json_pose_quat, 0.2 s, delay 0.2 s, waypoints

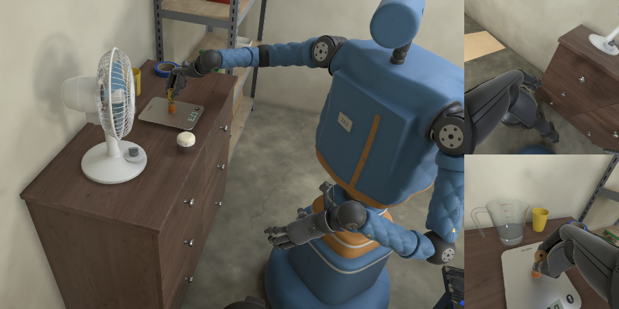R 518 -572 924, 45 0 -89, 4 -100 2, 9, tips 17 31 124, 24 57 125, 6 57 124, -13 42 57. L 449 83 831, -17 -74 -65, -94 -7 32, 96, tips 17 13 122, 29 -106 123, 6 -107 125, -18 -107 121. Camera 1028 628 1722, -43 -64 -64, -86 51 7
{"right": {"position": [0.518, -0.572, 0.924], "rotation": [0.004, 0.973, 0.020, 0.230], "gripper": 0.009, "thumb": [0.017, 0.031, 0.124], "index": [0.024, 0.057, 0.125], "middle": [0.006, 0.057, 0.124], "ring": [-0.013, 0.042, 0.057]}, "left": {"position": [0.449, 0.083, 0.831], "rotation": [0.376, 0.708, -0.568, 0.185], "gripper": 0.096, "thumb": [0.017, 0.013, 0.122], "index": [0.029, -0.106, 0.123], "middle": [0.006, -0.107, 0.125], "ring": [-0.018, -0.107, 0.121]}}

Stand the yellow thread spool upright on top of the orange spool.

{"right": {"position": [0.518, -0.572, 0.923], "rotation": [0.004, 0.973, 0.020, 0.231], "gripper": 0.000, "thumb": [0.019, 0.045, 0.120], "index": [0.023, 0.050, 0.123], "middle": [0.006, 0.052, 0.122], "ring": [-0.013, 0.041, 0.058]}, "left": {"rotation": [0.370, 0.708, -0.571, 0.188]}}
